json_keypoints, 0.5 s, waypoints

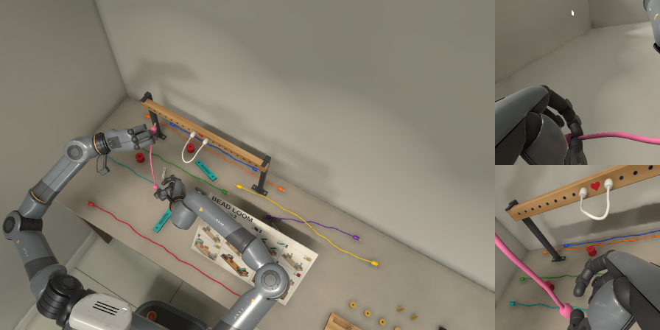R 529 172 214, -7 83 -55, 95 -12 -30, 7, tips 17 30 108, 25 62 109, 6 44 75, -13 40 67. L 591 185 486, 86 -44 -26, 16 71 -69, 0, tips 17 -38 107, 24 -51 108, 6 -45 63, -14 -43 56. Base. Camera 137 -252 1465, 44 13 -89, 40 -91 7
{"right": {"points": [536.8, 72.0, 280.5, 515.9, 173.3, 218.2, 541.2, 170.1, 210.3], "thumb": [16.9, 29.9, 107.6], "index": [25.4, 62.2, 108.5], "middle": [5.6, 43.8, 74.7], "ring": [-13.1, 40.3, 66.5]}, "left": {"points": [488.5, 238.9, 517.4, 592.7, 192.6, 478.8, 589.6, 178.4, 492.6], "thumb": [17.3, -38.3, 107.5], "index": [24.3, -51.4, 108.0], "middle": [5.6, -45.2, 63.2], "ring": [-13.5, -42.5, 56.3]}, "base": [0.0, 0.0, 0.000]}

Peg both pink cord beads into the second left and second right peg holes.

{"right": {"points": [535.7, 94.6, 279.7, 514.2, 196.1, 217.9, 539.6, 193.1, 210.0], "index": [25.3, 61.8, 109.0], "middle": [5.6, 43.8, 74.8], "ring": [-13.3, 40.2, 66.6]}, "left": {"points": [488.4, 238.3, 517.6, 592.7, 192.2, 478.9, 589.4, 177.6, 492.9], "thumb": [18.4, -44.5, 104.3], "index": [24.3, -46.2, 104.9], "middle": [5.6, -45.0, 63.8], "ring": [-13.4, -42.4, 56.6]}, "base": [0.1, 0.0, 0.000]}
